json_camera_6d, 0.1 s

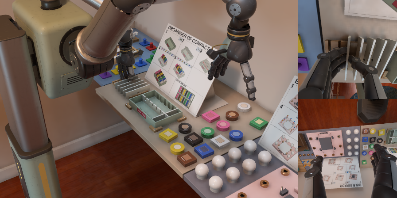R 243 -45 1143, 3 84 55, -53 -45 72, 126, tips 0 -75 145, 23 74 147, 0 74 147, -23 74 147. L -101 -101 1952, 5 85 52, 54 42 -74, 0, tips 0 9 144, 23 -8 146, 0 -8 147, -23 -8 146. Base. Camera 1020, -3 -84 -55
{"right": {"position": [0.243, -0.045, 1.143], "rotation": [-0.847, 0.311, -0.432, -0.531, -0.451, 0.717], "gripper": 0.126, "thumb": [0.000, -0.075, 0.145], "index": [0.023, 0.074, 0.147], "middle": [0.000, 0.074, 0.147], "ring": [-0.023, 0.074, 0.147]}, "left": {"position": [-0.101, -0.101, 1.952], "rotation": [0.843, -0.315, 0.436, 0.535, 0.416, -0.735], "gripper": 0.000, "thumb": [0.000, 0.009, 0.144], "index": [0.023, -0.008, 0.146], "middle": [0.000, -0.008, 0.147], "ring": [-0.023, -0.008, 0.146]}, "base": [0.000, 0.000, 0.000]}

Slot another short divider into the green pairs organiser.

{"right": {"position": [0.244, -0.045, 1.143], "rotation": [-0.847, 0.311, -0.432, -0.531, -0.452, 0.717], "gripper": 0.126, "thumb": [0.000, -0.075, 0.145], "index": [0.023, 0.074, 0.147], "middle": [0.000, 0.074, 0.147], "ring": [-0.023, 0.074, 0.147]}, "left": {"position": [-0.101, -0.112, 1.945], "rotation": [0.843, -0.315, 0.436, 0.536, 0.414, -0.736], "gripper": 0.000, "thumb": [0.000, -0.016, 0.131], "index": [0.023, 0.005, 0.140], "middle": [0.000, 0.007, 0.140], "ring": [-0.023, 0.007, 0.140]}, "base": [0.000, 0.000, 0.000]}
